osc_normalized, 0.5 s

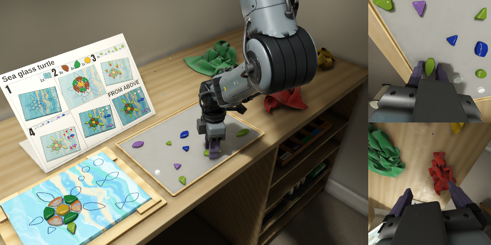R 130 -320 255, 0 0 -100, -94 -34 0, 94. L 72 175 21, 0 0 -100, 74 -67 0, 36. Base. Camera -329 829 708, 49 -63 -61, -79 -61 -1

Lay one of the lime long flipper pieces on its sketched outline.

[0.000, 0.000, 0.000, 0.000, 0.000, 0.000, -1.00, 0.001, -0.001, -0.007, 0.000, 0.000, 0.000, 0.81, 0.000, 0.000, 0.000]
